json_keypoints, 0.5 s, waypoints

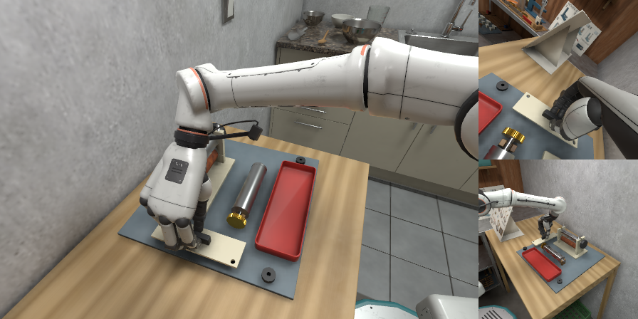R 675 -152 63, -1 -1 -100, 25 97 -1, 9, tips 22 50 176, 34 81 178, 10 81 178, -14 60 79, -31 59 72. Base. Camera 551 127 532, 7 -74 -67, -99 -10 0
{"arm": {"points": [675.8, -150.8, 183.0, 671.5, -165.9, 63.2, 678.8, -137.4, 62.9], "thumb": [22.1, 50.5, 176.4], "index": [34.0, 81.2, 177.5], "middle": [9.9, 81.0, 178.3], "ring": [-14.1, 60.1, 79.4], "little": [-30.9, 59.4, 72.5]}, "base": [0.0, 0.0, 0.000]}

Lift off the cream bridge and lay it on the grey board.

{"arm": {"points": [675.7, -150.5, 223.0, 669.5, -173.8, 103.3, 680.8, -129.5, 102.8], "thumb": [22.0, 40.6, 175.6], "index": [34.0, 91.5, 177.6], "middle": [10.0, 92.2, 177.5], "ring": [-14.1, 60.1, 83.4], "little": [-29.9, 57.4, 75.5]}, "base": [-0.3, 0.0, 0.000]}
